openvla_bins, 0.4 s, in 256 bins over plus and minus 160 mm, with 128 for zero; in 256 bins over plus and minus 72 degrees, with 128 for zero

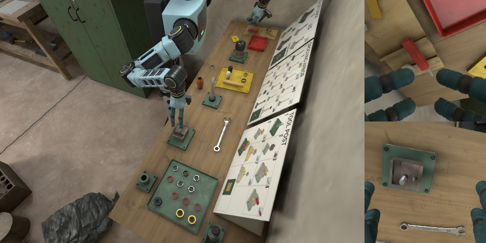R -6 -39 903, 9 56 83, 27 -81 52, 112, tips 19 -66 131, 19 66 131, -19 66 131, -19 -66 131. L 495 -675 1345, 2 31 95, -82 55 -16, 20, tips 19 18 109, 19 -18 109, -19 -18 109, -19 18 109. Base. Camera 1741, -9 -56 -83

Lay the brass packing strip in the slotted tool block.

128 128 128 128 128 128 255 128 128 128 128 128 128 128 128 128 128 128 128 187 144 136 128 128 127 46 128 128 128 128 128 128 128 128 128 128 128 128 128 128 128
